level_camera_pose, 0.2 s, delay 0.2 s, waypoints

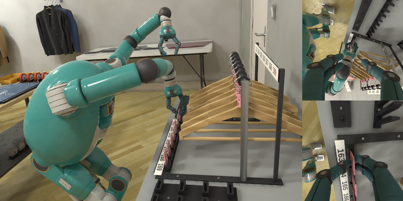R 88 511 1238, 18 98 -4, 96 -19 -22, 4, tips 0 -11 145, 12 10 147, -12 10 147. L 77 242 1423, 2 84 -54, 100 1 6, 42, tips 0 30 145, 12 -29 147, -12 -29 146. Base. Camera 547, -3 33 94, 99 10 0
R522628559518598496596481478004t500500500i500500500m500500500 L519561606502584446600501506042t500500500i500500500m500500500 B500500500

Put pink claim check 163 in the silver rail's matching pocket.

R522628559518598496596482478040t500482500i500518500m500518500 L519561606503584445600501506041i500501500
